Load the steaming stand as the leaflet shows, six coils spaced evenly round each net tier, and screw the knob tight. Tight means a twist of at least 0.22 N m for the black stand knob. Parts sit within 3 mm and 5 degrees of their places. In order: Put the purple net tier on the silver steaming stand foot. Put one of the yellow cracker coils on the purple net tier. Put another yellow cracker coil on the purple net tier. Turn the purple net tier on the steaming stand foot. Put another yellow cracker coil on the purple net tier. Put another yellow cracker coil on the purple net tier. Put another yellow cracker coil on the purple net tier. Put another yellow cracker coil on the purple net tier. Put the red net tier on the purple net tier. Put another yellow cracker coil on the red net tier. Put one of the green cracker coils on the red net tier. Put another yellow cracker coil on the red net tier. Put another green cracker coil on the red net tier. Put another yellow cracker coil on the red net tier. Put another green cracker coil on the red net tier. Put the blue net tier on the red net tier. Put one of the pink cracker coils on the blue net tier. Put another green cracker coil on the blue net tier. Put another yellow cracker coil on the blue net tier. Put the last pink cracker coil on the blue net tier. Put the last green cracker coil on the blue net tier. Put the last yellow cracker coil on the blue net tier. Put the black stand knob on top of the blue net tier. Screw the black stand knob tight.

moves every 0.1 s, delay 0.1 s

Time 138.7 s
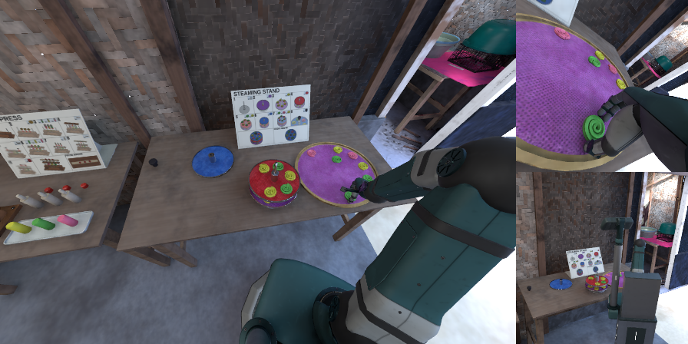C553 R607670349500600500548500587051t515512625i521579626m504576626e575542282 E524553

Rt501512499i500493499m500497499
hold
Rt501511499i499492499m500496499
hold
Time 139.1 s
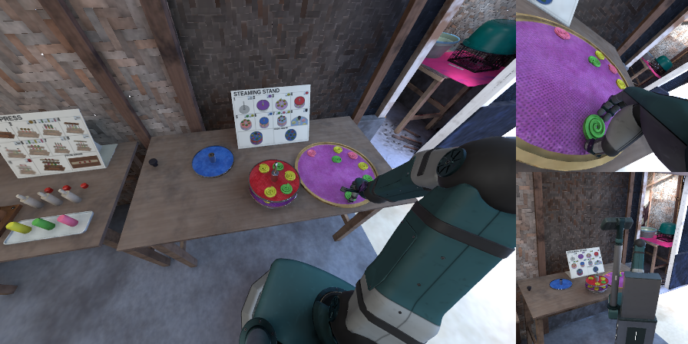C553 R607670348500600500548500587048t515514624i522578625m504577625e575542282 E524553

hold
R500493500
R500484500
R499472500
